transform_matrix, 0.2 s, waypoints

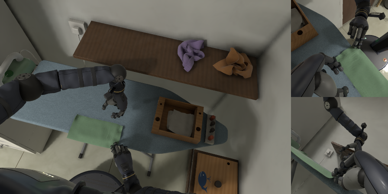R 324 -118 888, 72 53 -44, 36 26 90, 0, tips 13 38 125, 26 46 124, 6 52 127, -10 40 63, -21 39 56. L 453 -62 988, -24 58 -78, 20 82 54, 39, tips 15 -20 124, 23 -73 125, 6 -73 125, -10 -40 66, -21 -39 59. Base. Camera 120 -253 1833, 47 5 -88, 22 -97 7
right matrix: -0.593 0.356 0.722 0.324 0.805 0.259 0.533 -0.118 0.002 0.898 -0.440 0.888; gripper: 0.000; thumb: 0.013 0.038 0.125; index: 0.026 0.046 0.124; middle: 0.006 0.052 0.127; ring: -0.010 0.040 0.063; little: -0.021 0.039 0.056
left matrix: -0.950 0.205 -0.237 0.453 0.032 0.817 0.576 -0.062 0.311 0.540 -0.782 0.988; gripper: 0.039; thumb: 0.015 -0.020 0.124; index: 0.023 -0.073 0.125; middle: 0.006 -0.073 0.125; ring: -0.010 -0.040 0.066; little: -0.021 -0.039 0.059
base: 0.000 0.000 0.000

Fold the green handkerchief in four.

right matrix: -0.593 0.357 0.722 0.324 0.805 0.260 0.533 -0.119 0.002 0.897 -0.441 0.888; thumb: 0.018 0.068 0.112; index: 0.020 0.036 0.119; middle: 0.005 0.036 0.118; ring: -0.010 0.040 0.061; little: -0.021 0.039 0.054
left index: 0.023 -0.074 0.125; little: -0.021 -0.039 0.060
